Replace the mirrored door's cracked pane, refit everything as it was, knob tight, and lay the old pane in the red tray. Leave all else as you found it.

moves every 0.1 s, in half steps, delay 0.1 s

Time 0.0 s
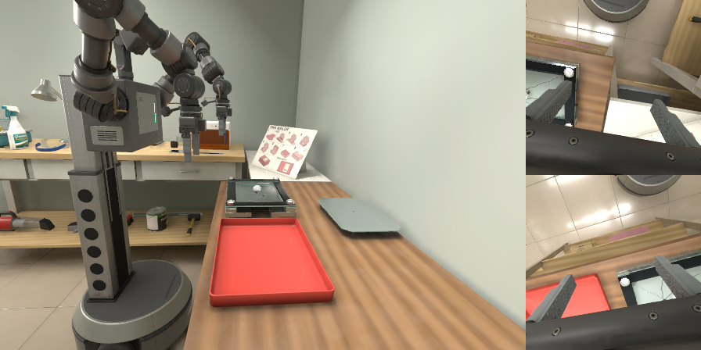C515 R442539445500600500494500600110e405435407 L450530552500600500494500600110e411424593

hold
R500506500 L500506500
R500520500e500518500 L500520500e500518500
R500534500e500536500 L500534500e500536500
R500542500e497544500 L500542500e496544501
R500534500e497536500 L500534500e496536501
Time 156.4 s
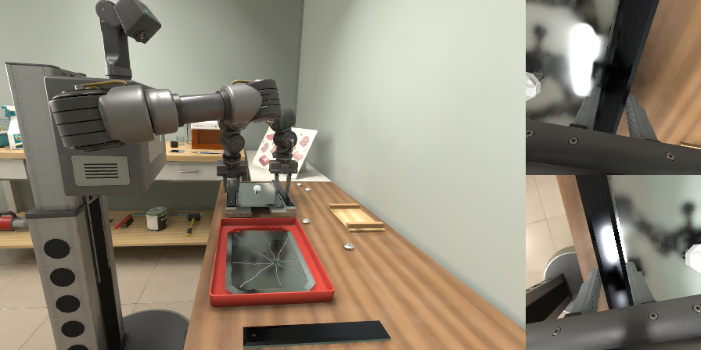C515 R469581486497597526599501512035e497494416 L521581492500600500599500512035e476490528

L499500499
hold
hold
R500502500500500500519 L499500499500500500519
hold
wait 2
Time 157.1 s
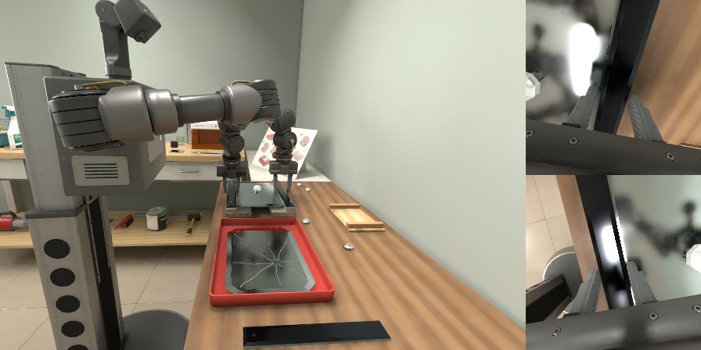C515 R469581486497597526599500512045e497494416 L521582492500600500599500512052e476491528

R500496500 L501496501
R500474500 L501476501
R502452493 L495454507500504500500
R512440459499508499500 L475440531500522500500
R523444422496516498500 L450444561500544500500e456444567
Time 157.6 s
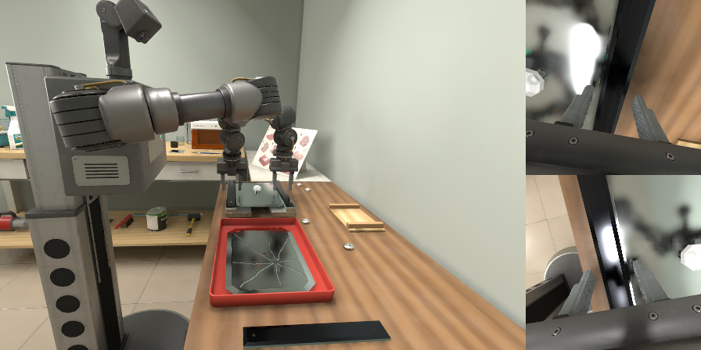C515 R469577486497597526599500512054e497491415 L521577492500600500599500511054e476488528

R536460391494524500500 L434458585500564500500
R541476373494530500500e536472394 L425476596500576500500
R544490365494534500500e534478385 L425492596500582500500
R546496361493536501500e528480380 L429496592500584500500
R543500360491540502500 L431500587501584501500
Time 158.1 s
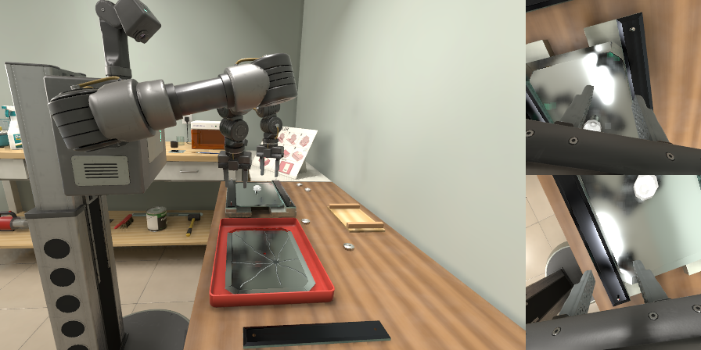C515 R477568460503597523600499491054e504483394 L506569512501600500591499459054e462478549

R545500359491542502500 L432502589501584501500
R545502359491544502500 L431510590501584501500
R545502359493546504500 L428518593500584500500
R543502360493548504500e485482370 L431534587500576500500
R542500362493548504500e472470374 L440544577500562500500e434540558
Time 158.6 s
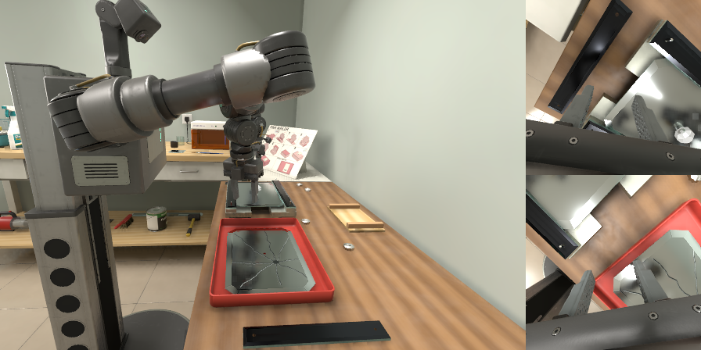C515 R488568426507599515590500457054e506481363 L489570534500600500542500409054e443477568

R543498363491548505500e463478374 L459548551501544501500e463542539
R543500360491548505500e459498369 L479542527501526501500
R543502360494548505500e451506372 L495524507500512500500
R545502359494548505500e442498377
R542500362495546507500e436500388 L500500497
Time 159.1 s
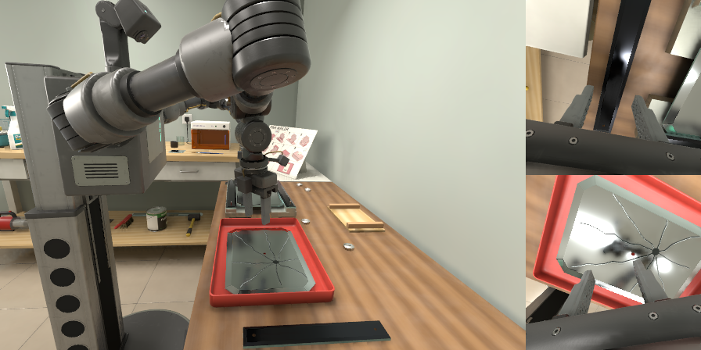C515 R498568392508599507565500424054e497478330 L480580545500600499509499400054e434485576

R539498364494544505500e435510399
R540500366494542505500e435522405
R543502363497540506500e433530412
R543508363497536506500e438532424
R540516366497532506500e449532441
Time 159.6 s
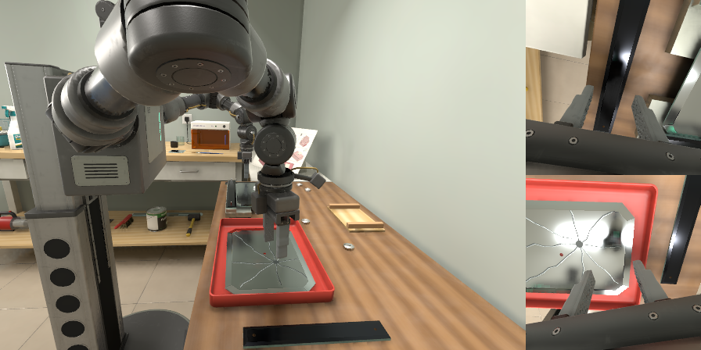C515 R508568358503600502533501406054e480482305 L480580545500600499509499400054e434485576

R537530380496528504500
R533540402497522503500
R521544434497516500500
R513538467497508500500
R505522490
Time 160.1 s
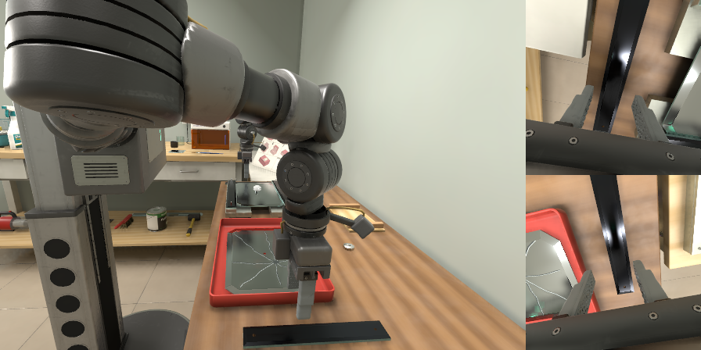C515 R515574333500600501512501401054e471490294 L480580545500600499509499400054e434485576

R501508499
hold
R500500500500502500500
hold
hold
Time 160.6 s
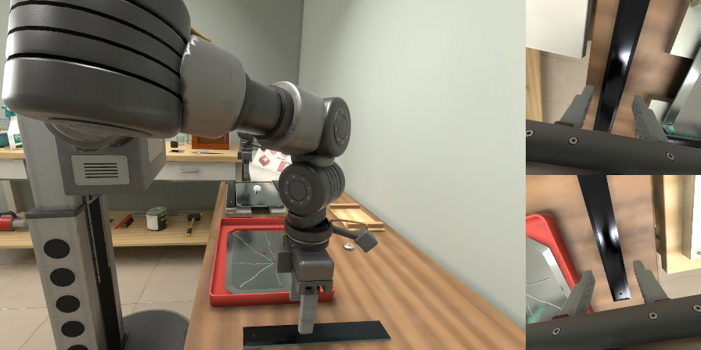C515 R516578330500600500510500400054e472491294 L480580545500600499509499400054e434485576

R510506502 L504506502
R522518504 L514514503
R534534504 L521528502
R541546506 L524538503
R531548504 L517542501e520536495
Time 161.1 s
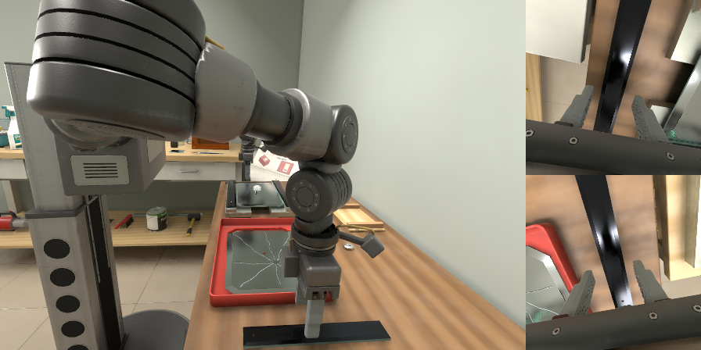C515 R520582331500600500509500400054e475492297 L482583546500600499509499400054e437486575

R515538502 L508534500501500499500e511540501
R503524500 L500524500
hold
L500502500500500500500
hold
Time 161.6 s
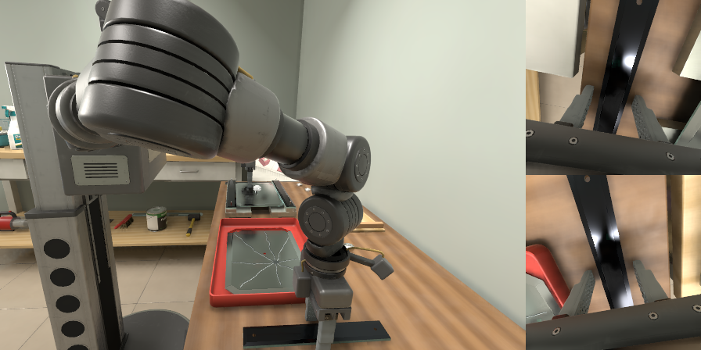C515 R524590331500600500509500400054e479495300 L485590546500600500509500400054e439493575

hold
R499500501500500500460 L500502500500500500460
R499498501500500500460 L500502500500500500460
R500500500500500500460 L500502500500500500460
R500500500500500500460
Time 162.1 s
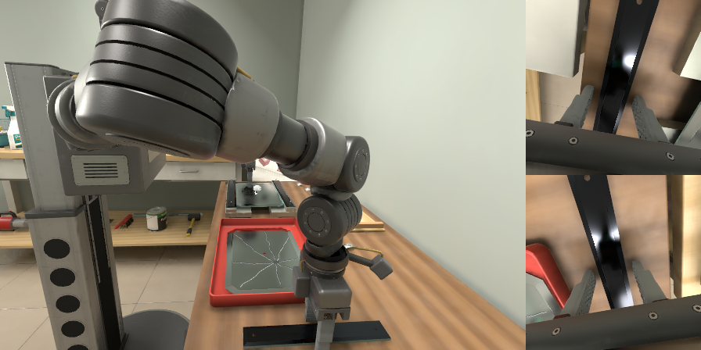C515 R524590331500600500509500400044e479495299 L485590546500600500509500400054e439493575

R500500500500500500464
hold
L500502500500500500460
L500502500500500500463
hold
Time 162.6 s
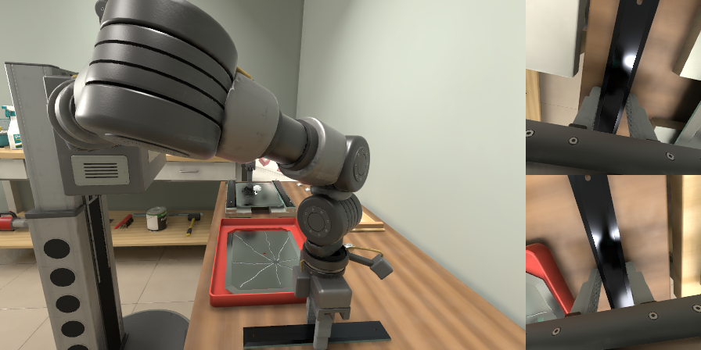C515 R524590331500600500509500400035e479495299 L485590546500600500509500400035e439493575

hold
R500498500 L500500500
R500492500 L500492500
R500480503 L500476500
R498450510e494474500 L502440496
R496422525e494460503 L505408482500498500500
R487404557e505448517 L515398445500496500500
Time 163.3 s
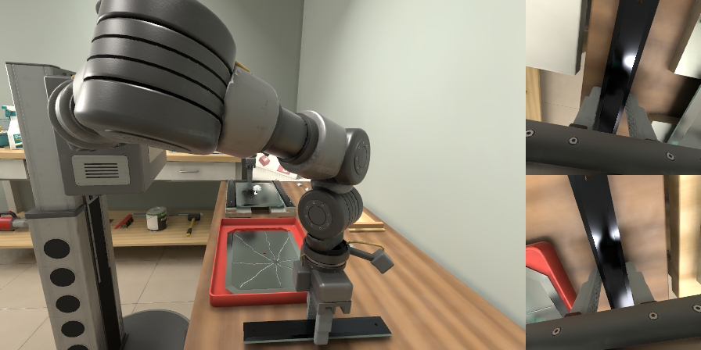C515 R524586332500600500509500400035e478493299 L485585545500600500509500400035e438490575

R480408594e521446535 L525416412500496500500
R475434621e537450553 L528470406
R474460638e549446574 L525518423
R469480650501498501500e555450590 L515536457
R466490650e558460602 L506524486
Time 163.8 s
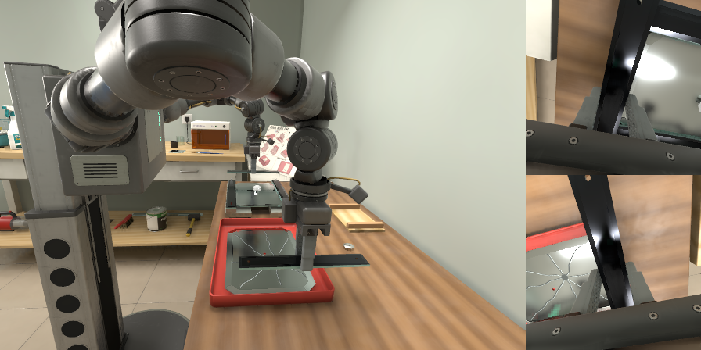C515 R519568354500600500509500400035e484481309 L490572528500600501511501401035e448481566

R465494651e559474609
R465498648e557482619
R468502649e551486627
R468502651501498501500
R468500651 L500500500
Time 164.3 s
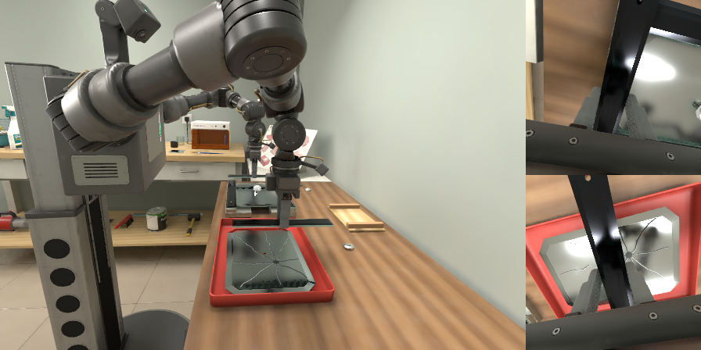C515 R512566391500600500510500400035e498474336 L491575526500600500511500401035e449483565

R466498650
R466500647501498499500
R468504646e505502645
R468512646e496508644
R471518637e488514635
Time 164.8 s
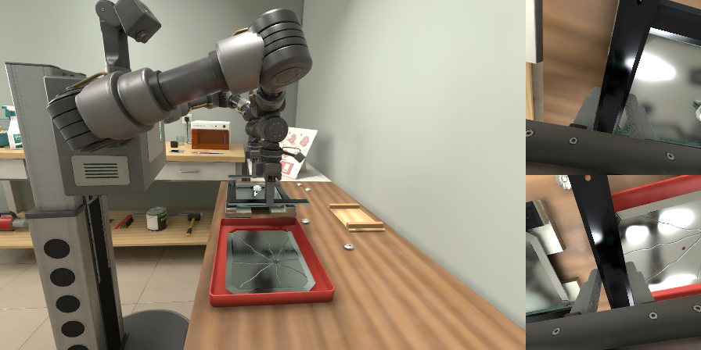C515 R504567427500600499511499401035e504473371 L491575526500600500511500401035e450483565

R475530612
R484538577
R493532539
R499520511
R501508499
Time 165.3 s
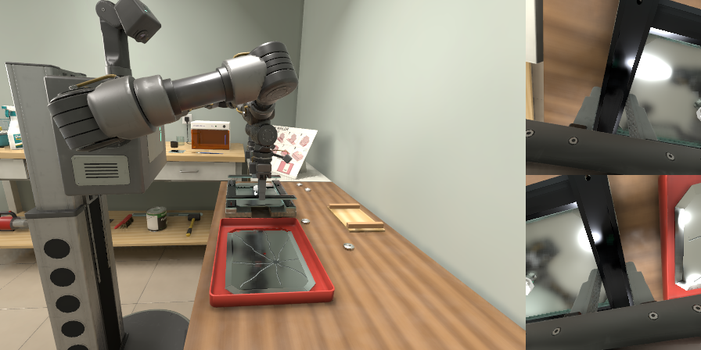C515 R499574452500600499512499401035e502479396 L491575526500600500511500401035e449483565

hold
hold
hold
R499500499 L499500499
R499502499500498500500 L500504497
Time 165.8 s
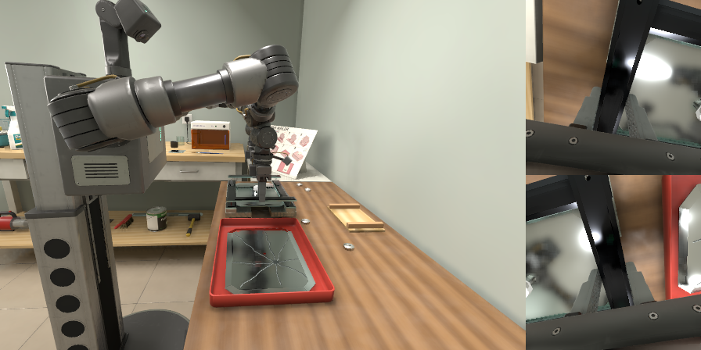C515 R500575452500600500512500401035e503480396 L491575526500600500511500401035e450483565

R499506499 L500506497
R499508499 L499508499
R499510499 L499510499
R499510499 L500510500
R500510500 L500510500
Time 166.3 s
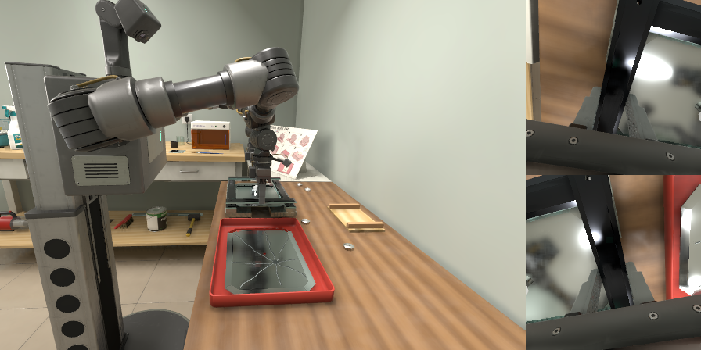C515 R499577451500600500512500401035e503481396 L490577526500600500511500401035e450484565

R500512500 L501512499
R500512500 L501512499
R500510500 L501510499
R500506500 L500506500
hold
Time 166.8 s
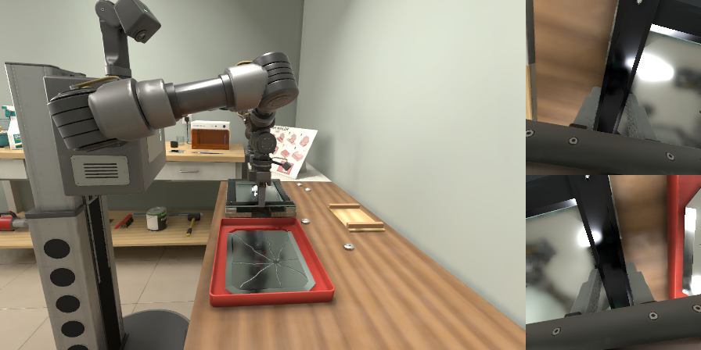C515 R499580451500600500512500401035e503484396 L490580526500600500512500401035e451486565

L500500500500500500500
hold
hold
R500502500500500500519 L501502499500500500519
hold
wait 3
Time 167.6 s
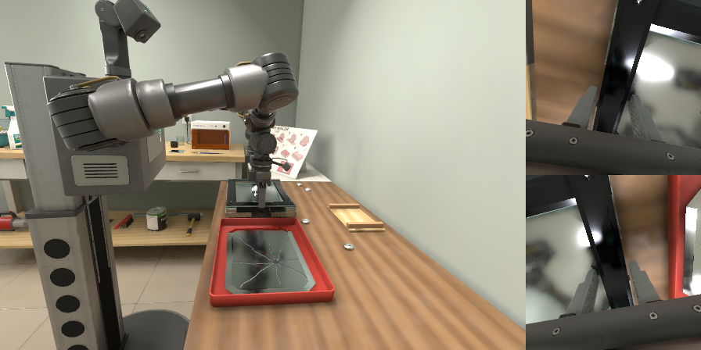C515 R499580451500600500512500401050e503484396 L491580526500600500512500401052e451487565

L499498501
R499494499 L499494501
R500480500 L500480500
R506464495 L507464499500500497500
R531452475500494497500 L534450499500500492500
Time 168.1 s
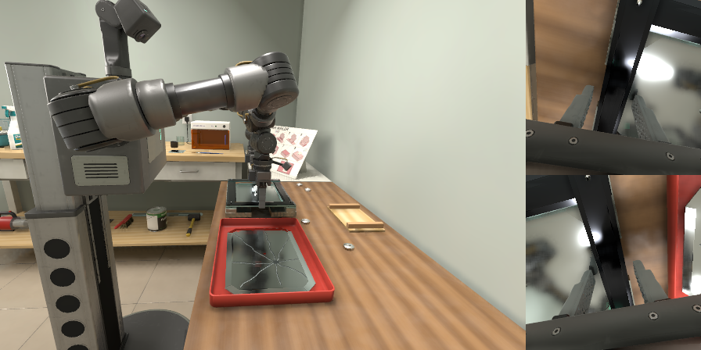C515 R499579451500600500512500401054e503483396 L491579526500600500511500401054e451486565

R557450450500488494500 L568448500501500486500
R588460428502482490500 L609458501504500478500e524478470
R606476411503478489500 L636476501506502471500e536490462
R615490406505474487500 L647488501506502465500e539504462
R615494406503472486500 L649496502503502462500e537516466
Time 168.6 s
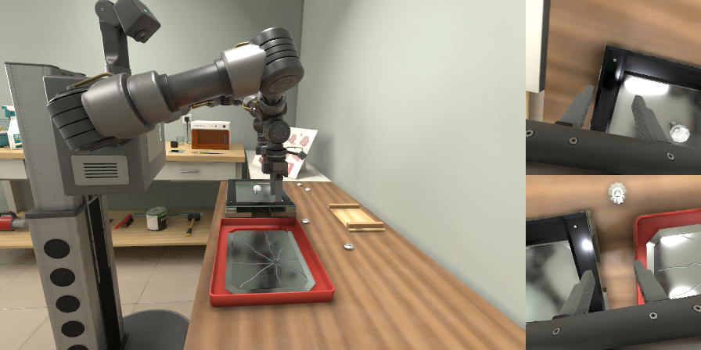C515 R514569439505600501523500403054e504475382 L509569526514599501511500401054e454481560

R613498407505472485500 L649502502505502461500
R613500407505472485500 L643512502504502463500
R613506407508472485500e498510418 L629526502503500468500
R610514410506472486500 L606538501503500473500
R601524418506476489500e503536438 L569542502502500482500
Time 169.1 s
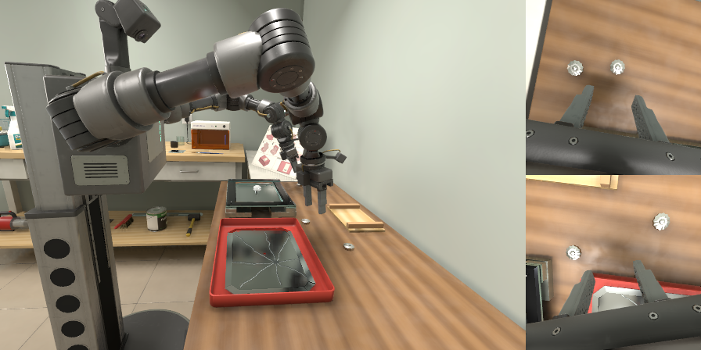C515 R542569416516598508545500411054e505476360 L544570526542591504510500400054e464488550

R585534430505482490500e508552449 L534538502502500487500
R555542453505488493500 L510524502
R529538476 L501512501
R510524493
hold
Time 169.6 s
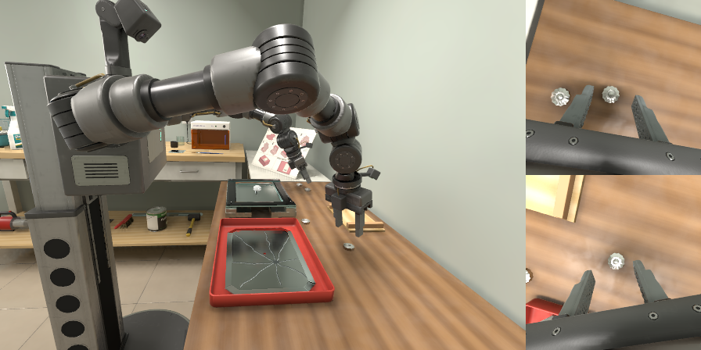C515 R560577400521597515558500418054e506485349 L554578526550587505510500400054e467495548

R499500501500498500500
hold
hold
R500502500
R501508501 L504508499
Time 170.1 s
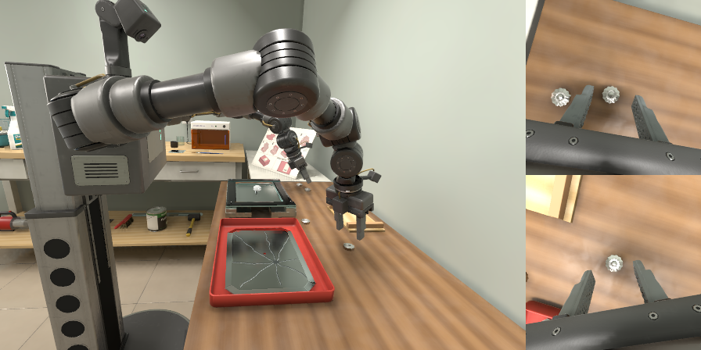C515 R561578400521597515558500419054e506486349 L554578526550586505510500400054e467495548

R503518503 L508518500
R504530504 L511532501
R506538503 L513540502
R503544503 L508544500
R501544501 L503542500
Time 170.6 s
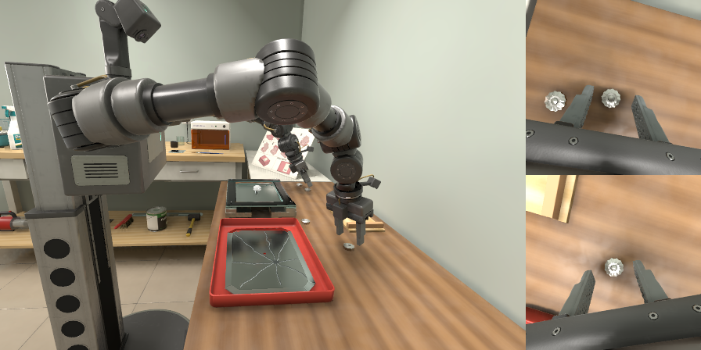C515 R561583401521597515558500419054e507490351 L556583526550586505510500400054e469499546

R500528500 L500528500
hold
R500500500
hold
hold
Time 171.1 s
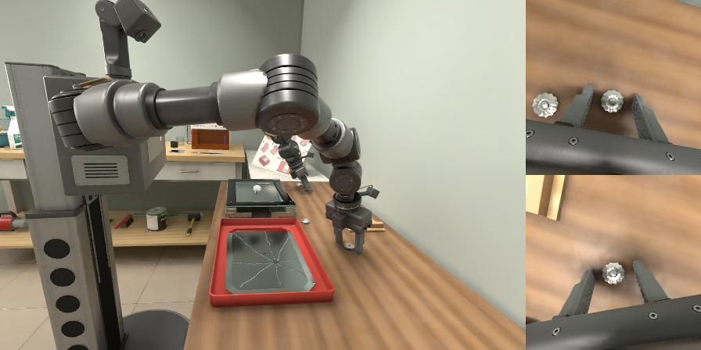C515 R562589401521597515558500419054e508494352 L556589526550586505510500400054e470503545

R500500500500500500460 L500500500500500500460
R499500501500500500460 L500500500500500500460
R499500501500500500460 L500500500500500500460
R500500500500500500463 L499500499499502501460
L500500500499500501471
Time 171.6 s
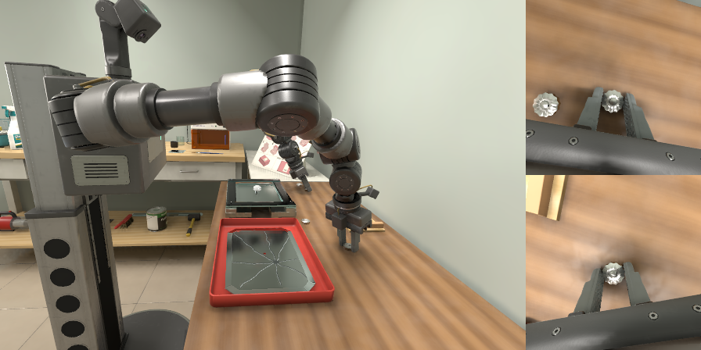C515 R562589401521597515558500419029e508494352 L556589526550586505510500400029e470503545

L500500500500500500500
R499496499 L500496500
R500490500 L500490500
R494472508 L493472501
R482448522 L479450500
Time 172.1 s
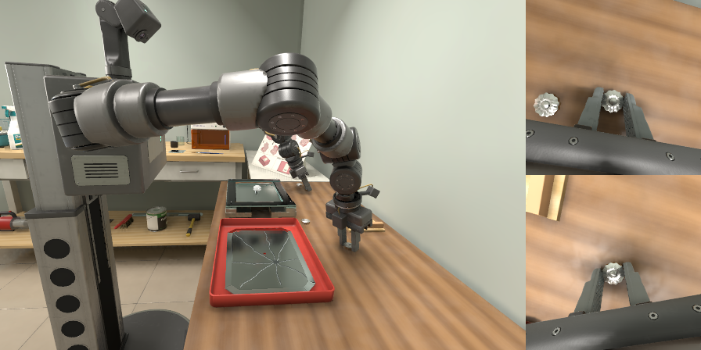C515 R562588401521597515558500419029e508493351 L556588526550587505509500400029e470502545

R461432549 L450434502
R437436579 L415432505e448436559
R416448604 L385444508
R410464612e498464566 L368462510
R408476616 L368476507
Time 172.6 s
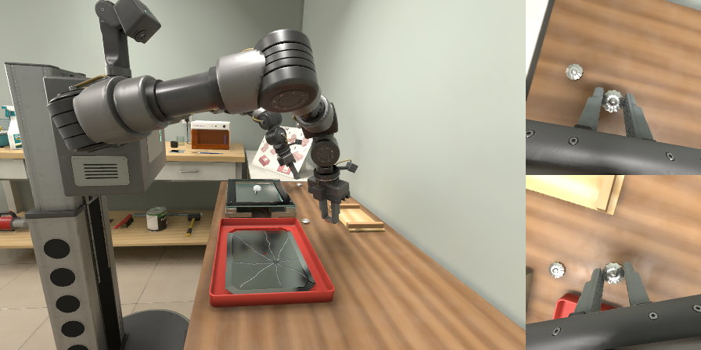C515 R548575418521597515558500419029e507484356 L538574527551586505509500400029e460490556

R408484616500500500500 L378482506
R411488613 L398488504
R417490605 L426492502
R431492587 L455498501
R449494563
